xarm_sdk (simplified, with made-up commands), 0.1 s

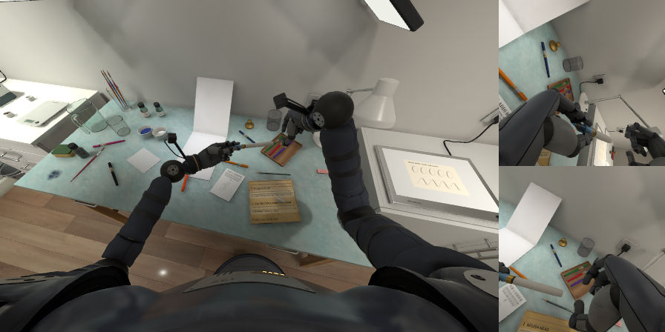R 509 -109 304, 2 27 -96, 99 -11 -1, 16, tips 17 25 107, 17 68 108, 7 43 74, -10 41 66, -21 39 60. L 512 48 252, 3 -98 19, -87 7 49, 5, tips 15 -33 124, 24 -53 126, 6 -54 125, -10 -40 61, -20 -36 57. Base. Head 0 55. Camera 122 1 700, 57 0 -82, 0 -100 0
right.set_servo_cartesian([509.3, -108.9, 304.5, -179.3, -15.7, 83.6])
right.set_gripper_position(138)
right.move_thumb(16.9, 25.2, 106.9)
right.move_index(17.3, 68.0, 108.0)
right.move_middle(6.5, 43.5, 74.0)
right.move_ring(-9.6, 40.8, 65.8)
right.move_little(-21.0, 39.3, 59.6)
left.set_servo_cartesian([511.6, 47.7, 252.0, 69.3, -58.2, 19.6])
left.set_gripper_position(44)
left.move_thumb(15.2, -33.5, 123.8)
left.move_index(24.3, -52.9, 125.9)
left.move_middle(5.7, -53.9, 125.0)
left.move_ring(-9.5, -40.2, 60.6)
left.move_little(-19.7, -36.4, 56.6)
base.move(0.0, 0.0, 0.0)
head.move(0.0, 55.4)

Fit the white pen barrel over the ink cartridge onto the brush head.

right.set_servo_cartesian([509.4, -109.3, 304.4, -179.4, -15.7, 83.6])
right.set_gripper_position(137)
right.move_thumb(17.4, 25.5, 107.2)
right.move_index(17.3, 69.0, 110.0)
right.move_middle(6.5, 43.5, 75.0)
right.move_little(-21.6, 39.4, 59.2)
left.set_servo_cartesian([511.6, 47.1, 252.2, 69.3, -58.2, 19.6])
left.set_gripper_position(0)
left.move_thumb(16.1, -47.6, 119.1)
left.move_index(21.8, -44.7, 122.5)
left.move_middle(5.4, -46.3, 121.2)
left.move_ring(-9.7, -40.4, 60.7)
left.move_little(-19.1, -36.4, 56.8)
